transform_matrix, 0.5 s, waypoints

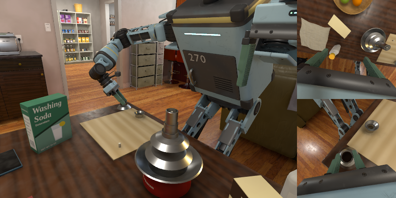R 344 -328 39, -47 46 -76, 64 76 6, 37. L 464 386 327, 0 0 -100, 0 -100 0, 110. Camera 798 474 407, -57 -74 -36, -79 61 3
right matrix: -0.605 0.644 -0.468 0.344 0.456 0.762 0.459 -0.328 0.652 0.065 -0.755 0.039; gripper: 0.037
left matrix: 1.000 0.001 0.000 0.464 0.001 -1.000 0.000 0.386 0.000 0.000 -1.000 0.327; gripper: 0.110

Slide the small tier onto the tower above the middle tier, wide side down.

right matrix: -0.587 0.672 -0.452 0.348 0.485 0.738 0.469 -0.315 0.649 0.056 -0.759 0.120; gripper: 0.026
